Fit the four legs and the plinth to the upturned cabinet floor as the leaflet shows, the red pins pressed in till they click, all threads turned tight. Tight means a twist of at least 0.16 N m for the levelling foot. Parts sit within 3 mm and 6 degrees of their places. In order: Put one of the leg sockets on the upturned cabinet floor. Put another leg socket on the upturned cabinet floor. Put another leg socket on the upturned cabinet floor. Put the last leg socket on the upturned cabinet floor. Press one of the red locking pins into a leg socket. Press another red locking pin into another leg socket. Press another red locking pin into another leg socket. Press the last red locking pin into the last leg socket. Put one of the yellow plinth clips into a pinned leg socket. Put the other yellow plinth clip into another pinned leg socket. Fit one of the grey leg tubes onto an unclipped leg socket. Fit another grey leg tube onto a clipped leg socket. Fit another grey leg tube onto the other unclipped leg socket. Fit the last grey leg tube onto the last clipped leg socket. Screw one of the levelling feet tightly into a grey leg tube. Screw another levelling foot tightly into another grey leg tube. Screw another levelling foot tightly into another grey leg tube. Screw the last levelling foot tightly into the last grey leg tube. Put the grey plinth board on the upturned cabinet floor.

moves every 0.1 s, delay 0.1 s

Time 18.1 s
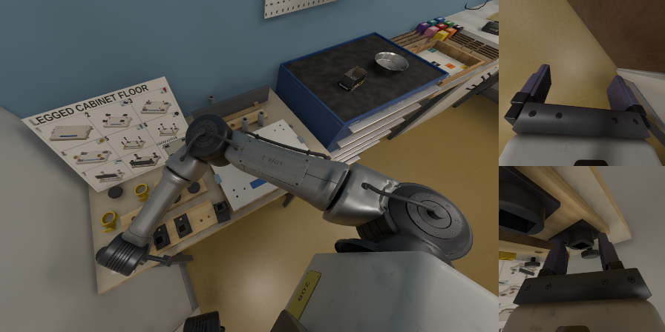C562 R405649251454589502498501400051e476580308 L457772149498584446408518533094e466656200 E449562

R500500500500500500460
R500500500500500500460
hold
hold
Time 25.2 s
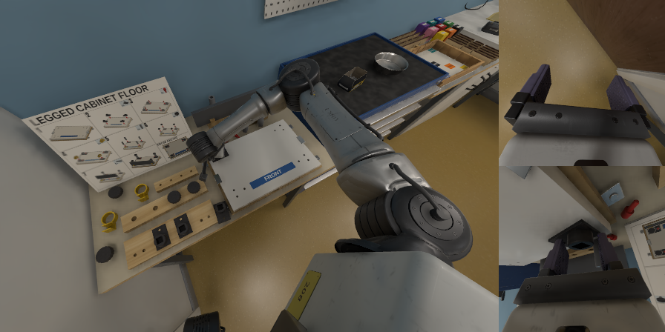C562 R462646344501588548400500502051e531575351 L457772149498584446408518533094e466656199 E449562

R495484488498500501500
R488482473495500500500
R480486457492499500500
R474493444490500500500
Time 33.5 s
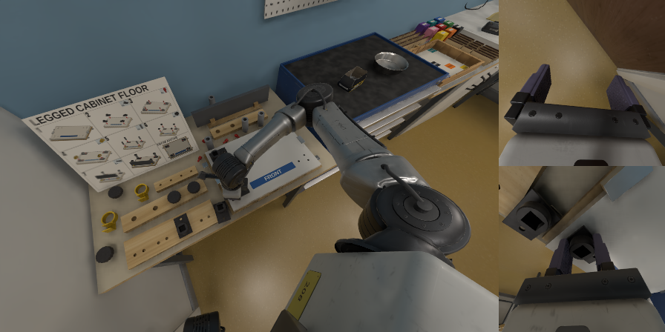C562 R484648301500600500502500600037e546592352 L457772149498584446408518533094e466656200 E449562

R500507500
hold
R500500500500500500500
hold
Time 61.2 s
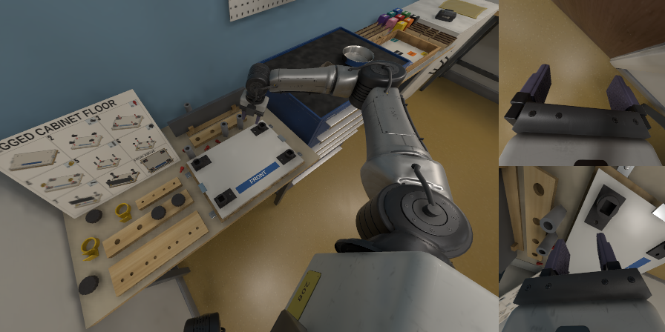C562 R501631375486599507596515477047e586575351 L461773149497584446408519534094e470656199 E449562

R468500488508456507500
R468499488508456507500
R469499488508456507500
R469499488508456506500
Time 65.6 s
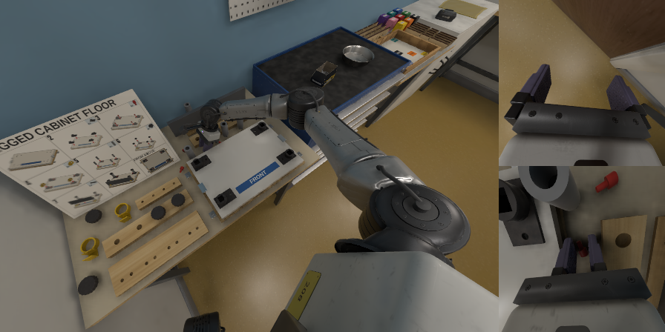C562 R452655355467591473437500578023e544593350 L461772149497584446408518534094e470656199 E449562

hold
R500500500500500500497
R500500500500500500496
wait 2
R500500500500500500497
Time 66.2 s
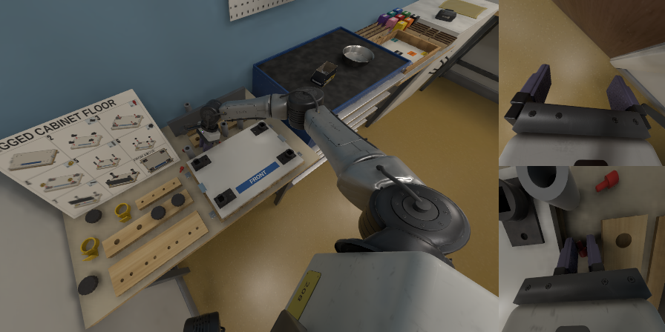C562 R452655355467591473437500578019e544594350 L461772149497584446408518534094e470656199 E449562

hold
hold
R500496500
R500490500
R501480499
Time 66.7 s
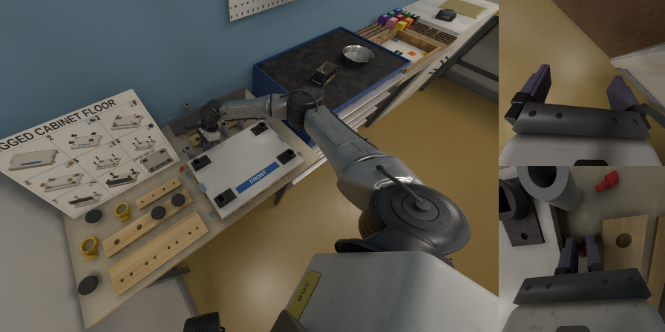C562 R452655355467591473437500578017e544593350 L461772149497584446408518534094e470656199 E449562

R504470498
R511469491
R521475481
R532486471
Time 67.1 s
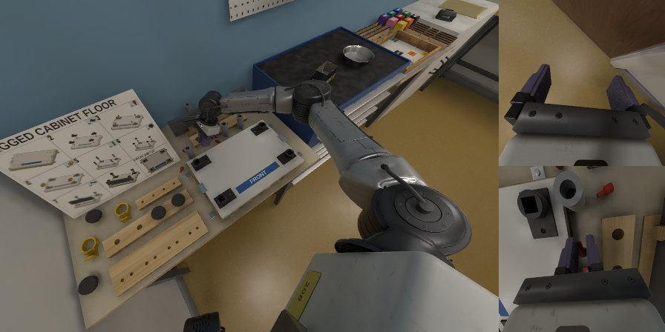C562 R454644353467591474437500578017e549588352 L460772149497584446408518534094e470656199 E449562

R541495464
R542501462e541493501
R537503466
R526506476
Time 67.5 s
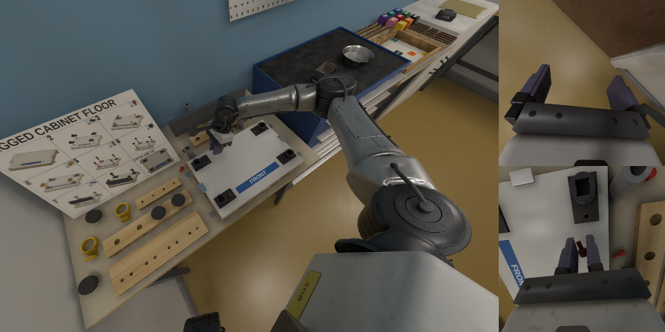C562 R469641340467591474437500578017e565585353 L461772149497584446408519534094e470656199 E449562

R515511486
R507510494
hold
hold
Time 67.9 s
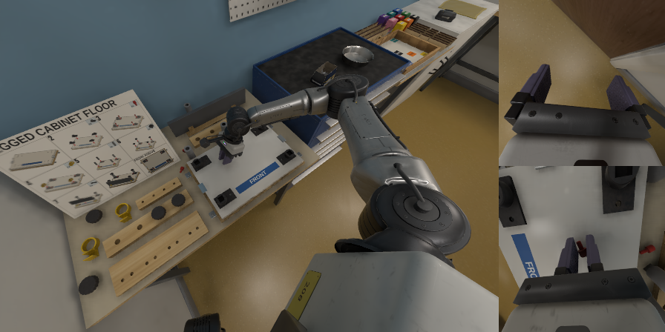C562 R477644332467591474437500578017e572586353 L461773149497584446408519534094e470656199 E449562

hold
R500502500
R500504500
R500507500
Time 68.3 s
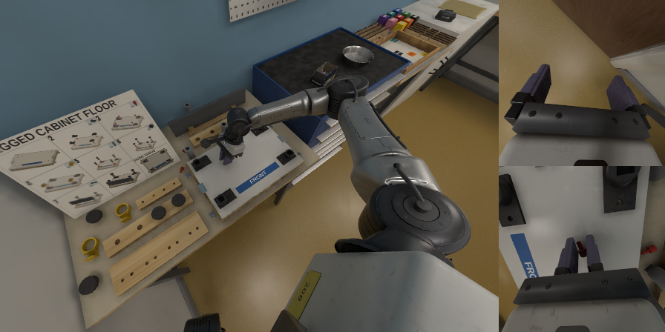C562 R477645332467591473437500578017e572586353 L461773149497584446408518534094e470657199 E449562

R500508500
R500507500
R499505500
hold
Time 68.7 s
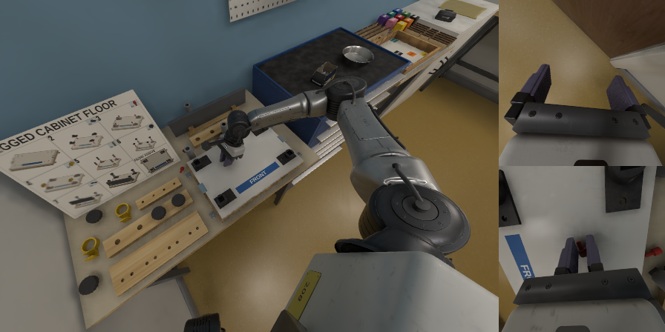C562 R477648332467591473437500578017e572587353 L461773149497584446408518534094e470656199 E449562

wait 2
R501500500500500500506
hold
R500500500
hold
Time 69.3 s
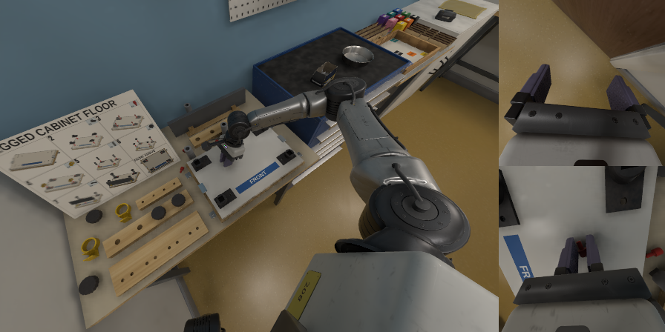C562 R477648332467591473437500578019e571587352 L461773149497584446408518534094e470657199 E449562

hold
hold
R501500501502499499500
R502501502504497496500
R503502503507495493500
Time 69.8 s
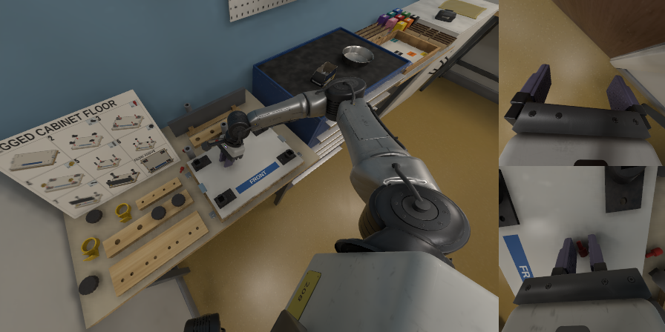C562 R477649333468591474437500578023e571587353 L461773149497584446408518534094e470656199 E449562

R504502505510493491500
R505502505511492489500
R506502505512492488500
R506503505512492488500
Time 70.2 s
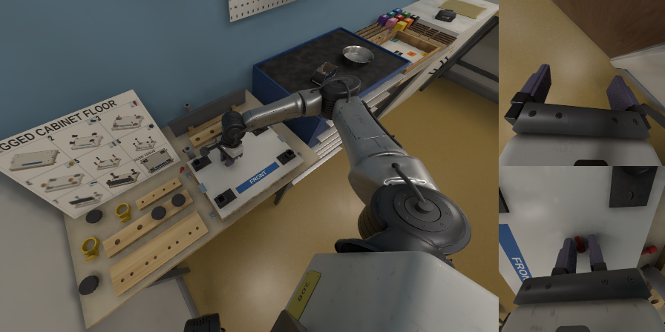C562 R479649334482597484430499571023e566586353 L461773149497584446408518534094e470657199 E449562

R505502505511492489500
R504502504508494492500
R503500503505497495500
R502500501502498497500
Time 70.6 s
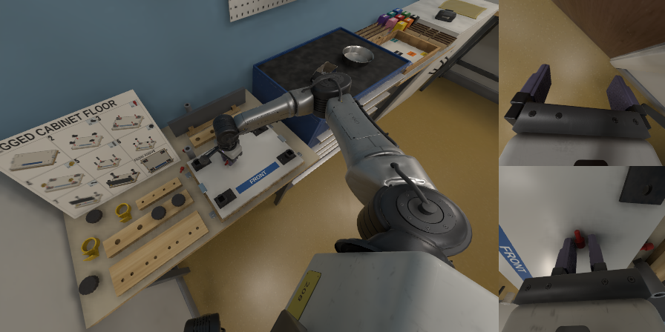C562 R481650337498600499422499563023e560585354 L460773149497584446408518534094e470656199 E449562

R500500500501499499500
hold
hold
R500500500500500500497
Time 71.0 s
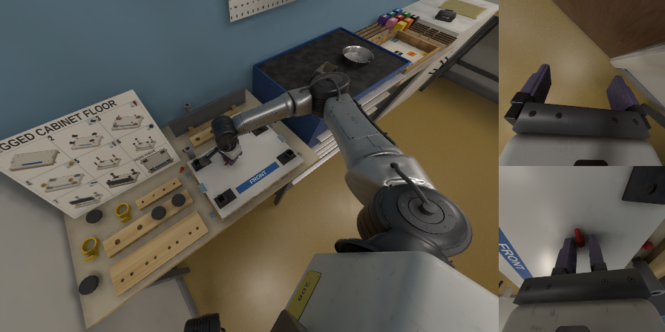C562 R481650337500600500421500562023e559585354 L461773149497584446408518534094e470657199 E449562

R500500500500500500496
hold
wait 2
R500500500500500500497
hold
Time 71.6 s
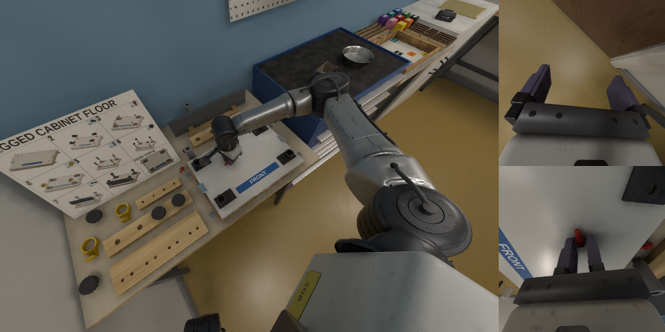C562 R481650337500600500421500562019e559585354 L461773149497584446408518534094e470657199 E449562

R500500500500500500497
hold
hold
R500499500
R500494500e499494501
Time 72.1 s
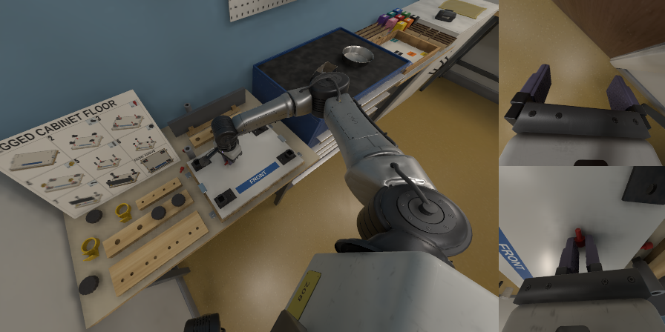C562 R481650337500600500421500562015e559585354 L461773149497584446408518534094e470657199 E449562

R498487501501501499500
R492480503506503494500
R484477503511506488500
R474481504518509482500
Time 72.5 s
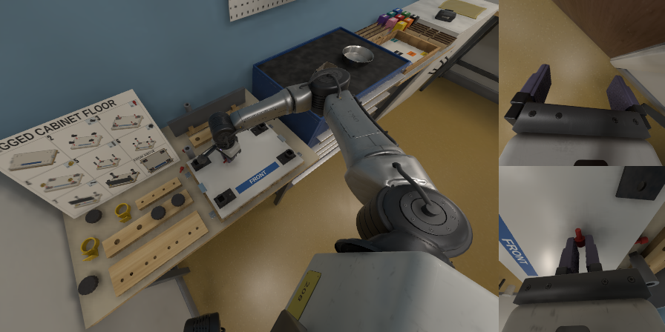C562 R480645337504600504423500563015e556581354 L461773149497584447408519534094e470656199 E449562

R467488505522512477500
R465492505523512475500e417487476
R468493504522511476500e420479469
R477494503518508483500e441479472
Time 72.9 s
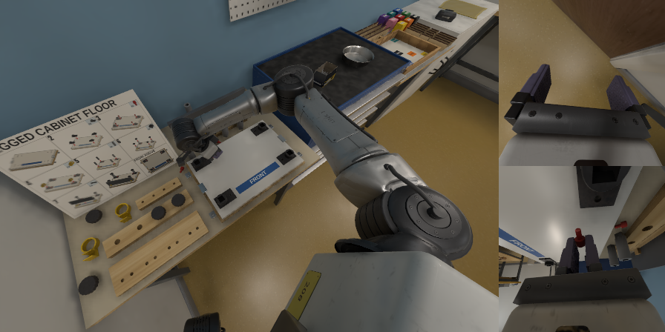C562 R466639339540586531435503576015e519574345 L460773149497584446408518534094e470656199 E449562

R486496502512505490500e462486479
R494498501505503495500e482493489
hold
hold
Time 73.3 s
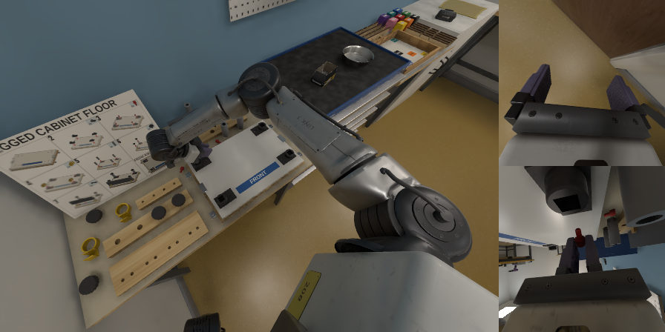C562 R461637340554575539441500581015e509571339 L461773149497584446408519534094e470656199 E449562

hold
R500503500
R500506500e497497498
R499510499e492495495
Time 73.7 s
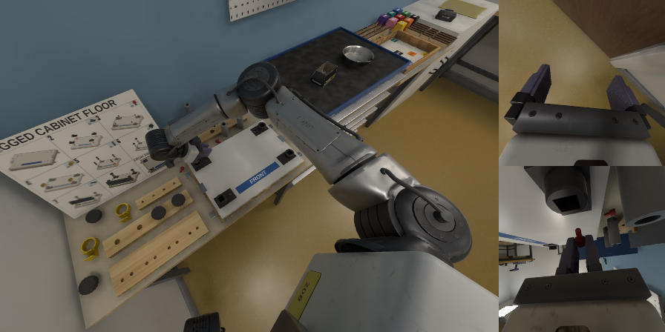C562 R461638340554575539441500581015e509571339 L461773149497584446408518534094e470656199 E449562

R497512498501499500500
R498511498
R499508498
R497503497
